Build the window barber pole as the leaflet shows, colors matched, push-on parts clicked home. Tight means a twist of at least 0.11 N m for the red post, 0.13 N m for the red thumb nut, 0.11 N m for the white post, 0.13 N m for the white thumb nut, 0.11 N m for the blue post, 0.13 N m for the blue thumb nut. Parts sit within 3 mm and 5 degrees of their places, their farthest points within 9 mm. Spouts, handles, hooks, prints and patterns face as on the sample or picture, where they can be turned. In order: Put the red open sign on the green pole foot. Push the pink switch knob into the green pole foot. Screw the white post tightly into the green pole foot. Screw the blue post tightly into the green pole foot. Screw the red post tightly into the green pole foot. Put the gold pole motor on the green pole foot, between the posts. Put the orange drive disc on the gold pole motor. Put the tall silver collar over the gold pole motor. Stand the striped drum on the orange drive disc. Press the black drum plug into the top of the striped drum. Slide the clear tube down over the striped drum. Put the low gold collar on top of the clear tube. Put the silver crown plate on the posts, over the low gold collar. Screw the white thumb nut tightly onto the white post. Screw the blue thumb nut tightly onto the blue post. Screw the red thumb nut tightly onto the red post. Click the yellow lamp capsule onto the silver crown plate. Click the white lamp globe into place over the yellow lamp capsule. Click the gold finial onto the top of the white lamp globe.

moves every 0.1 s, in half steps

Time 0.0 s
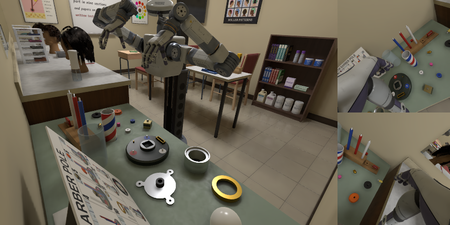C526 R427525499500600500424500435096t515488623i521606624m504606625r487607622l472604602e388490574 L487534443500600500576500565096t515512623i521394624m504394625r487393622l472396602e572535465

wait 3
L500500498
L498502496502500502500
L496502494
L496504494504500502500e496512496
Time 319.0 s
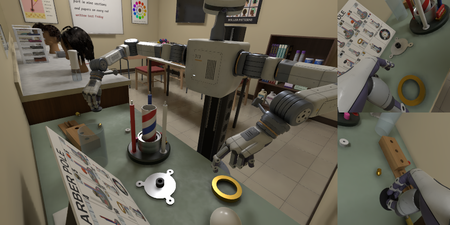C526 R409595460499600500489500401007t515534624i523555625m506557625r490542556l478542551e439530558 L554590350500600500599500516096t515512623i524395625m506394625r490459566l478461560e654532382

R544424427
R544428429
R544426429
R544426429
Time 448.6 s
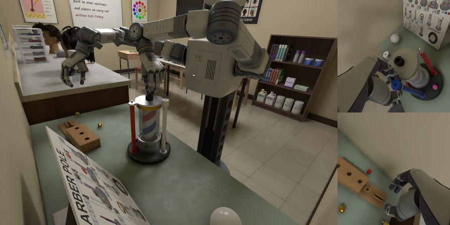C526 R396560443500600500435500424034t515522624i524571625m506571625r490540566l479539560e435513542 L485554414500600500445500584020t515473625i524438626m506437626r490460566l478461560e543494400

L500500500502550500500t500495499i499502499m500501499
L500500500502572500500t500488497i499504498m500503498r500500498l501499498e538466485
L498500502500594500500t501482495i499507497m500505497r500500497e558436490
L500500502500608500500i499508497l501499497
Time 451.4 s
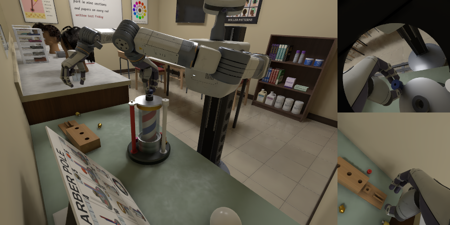C526 R396561443500600500435500424034t515522624i524571625m506571625r490540566l479539560e435513542 L485554414500600501456501410017t515470624i524438625m506438625r490457556l478458551e547522383

L500498500500472500500t500497499i500502499m500501499
L500500500500436500500t500501500i500499500m500499500e549498463
L500500500500404500500t501503500i500496500m500497500
L500498498500386500500t501504500i499495500m500495500e598488445
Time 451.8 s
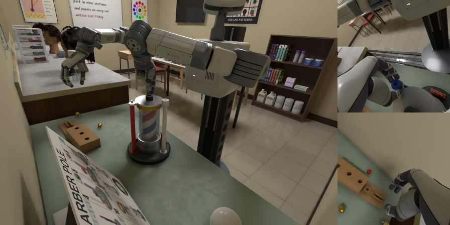C526 R396561443500600500435500424034t515522624i524571625m506571625r490540566l479539560e435513542 L484554414500600500504500400023t515473624i524435626m506435625r490457556l478458551e557522376

L502498498500382500500
L502500500500384500500t500501500i500497500m500497500r500501502l500501501e593462467
L500500502502388500500r500500503l500500503e585444480
L500500502502394502500r500502505l500501504e568422498
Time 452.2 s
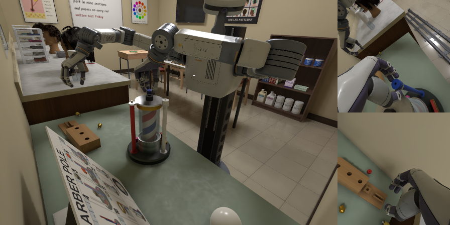C526 R396561443500600500435500424034t515522624i524571625m506571625r490540566l479539560e435513542 L484554414501600500575499434028t515474624i524432625m506432625r490457558l478459553e575515369

L500500502500404502500r500501503l501503504
L502500500500408500500t500501500r500503504l501502505
L500498500500410500500r500502504e513408534
L500500500500412500500
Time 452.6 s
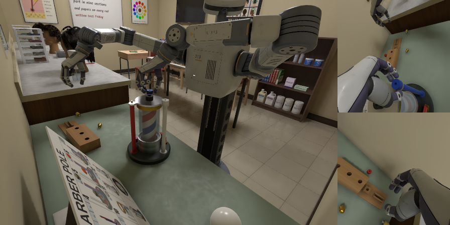C526 R396560443500600500435500424034t515522624i524571625m506571625r490540566l479539560e435513542 L485554413501600500600499491029t515475624i524432625m506432625r490460564l478461558e582497373

L500500502500410500500r500500502l500500502
L500500502500404500500r500500502e462426559
L498500500500398500500r500499502
L498500500500390500500l501500500e432440578
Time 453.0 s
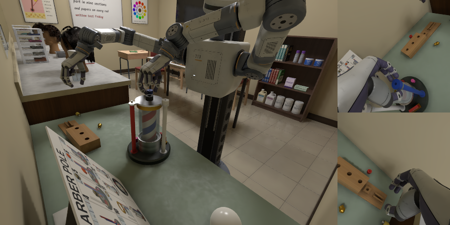C526 R396561443500600500435500424034t515522624i524571625m506571625r490540566l479539560e435513542 L485554413500600501583499556029t515475624i524432625m506432625r490460566l478461560e576482384

L498500500500384500500
L498498500500382498500e413464590
L498500502500382498500
L498500502500380498500e412516558
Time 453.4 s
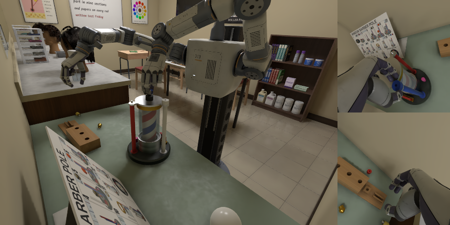C526 R396560443500600500435500424034t515522624i524571625m506571625r490540566l479539560e435513542 L484554413500600500516500599029t515475624i524432625m506432625r490460566l479461560e560475401

L500502504500380498500e412564516
L500502502502380498500e416600484
L502504500502394498500e431604476
L502504500502436498500
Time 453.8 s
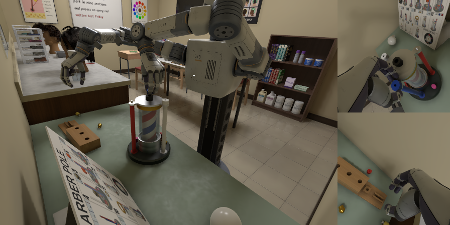C526 R396561443500600500435500424034t515522624i524571625m506571625r490540566l479539560e435513542 L484554413500600500449500586029t515475624i524432625m506432625r490460566l479461560e544490401

L502502502500476498500
hold
hold
hold
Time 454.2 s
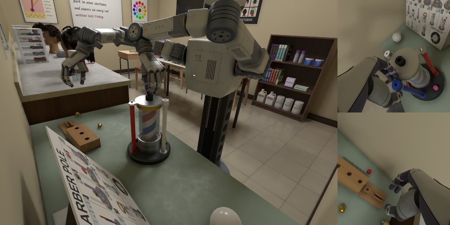C526 R396560443500600500435500424034t515522624i524571625m506571625r490540566l479539560e435513542 L485554414500600500440500580029t515475624i524432625m506432625r490460566l479461560e542493401

hold
L500500500502506500500t500496500i500505500m501505500e502510490
L500500502502514500500e502516484
L500500500500522500500i500506500m500505500e505518480
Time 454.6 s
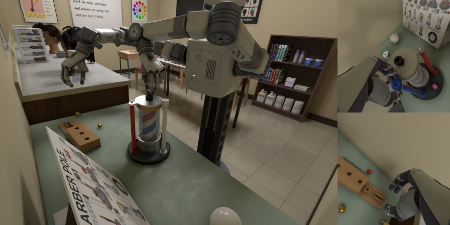C526 R396561443500600500435500424034t515522624i524571625m506571625r490540566l479539560e435513542 L485554414500600501444500583023t515473624i524435626m507435625r490460566l479461560e543495399

L500500500500530500500t500497500i500506500m500505500
L500500500500550500500t500501500i500506500m499500500e524486483
L500500500500572502500t500497499i499502499m500502499e544450493
L500500500500594502500t501488497i499505498m500505498r500500497l500500498e562440486
